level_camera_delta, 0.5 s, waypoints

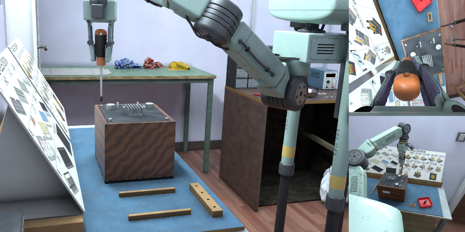R -201 117 1176, 1 100 0, 100 -1 0, 29. Base. Camera 441, 1 24 97, 100 -4 0

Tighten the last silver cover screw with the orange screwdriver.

R513499450500375501471 B500500500
